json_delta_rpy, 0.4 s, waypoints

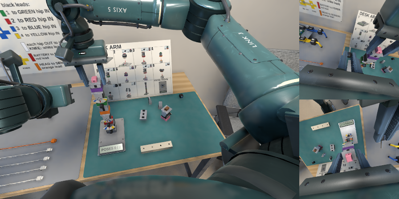R 494 -66 290, -2 0 -100, 33 94 -1, 43. L 488 30 290, 78 -27 -57, -33 -94 -1, 13. Base. Head -30 45. Camera 100 -41 562, 61 -35 -71, -50 -87 0

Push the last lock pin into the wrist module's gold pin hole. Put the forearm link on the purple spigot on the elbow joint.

{"right": {"position": {"x": 0.0, "y": 0.0, "z": 5.6}, "rotation": {"roll": -0.1, "pitch": -0.3, "yaw": 0.0}, "grip": 0.45}, "left": {"position": {"x": -2.0, "y": 0.6, "z": 3.9}, "rotation": {"roll": 0.1, "pitch": 0.2, "yaw": 0.1}, "grip": 0.01}, "base": {"forward": -0.1, "left": -0.1, "turn_left": 0.0}, "head": {"pan": 0.1, "tilt": 0.0}}
